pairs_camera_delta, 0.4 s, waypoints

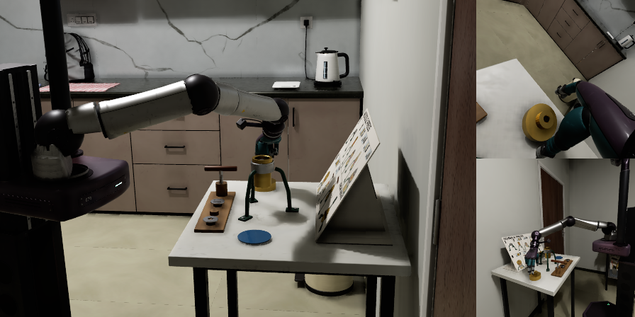R 83 29 1919, 3 96 28, -19 -27 94, 96, tips 15 -12 123, 24 106 124, 6 106 125, -10 40 66, -21 39 59. Base. Camera 630, -3 -96 -28

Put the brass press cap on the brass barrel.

position x=+1 y=+30 z=+8 grip=-5 thumb thumb_x=+0 thumb_y=+8 thumb_z=+2 index index_x=+0 index_y=-5 index_z=+1 middle middle_x=+0 middle_y=-3 middle_z=+0 ring ring_x=+0 ring_y=+0 ring_z=-1 little little_x=+0 little_y=+0 little_z=+0 | base forward=+0 left=+0 turn_left=+0.0
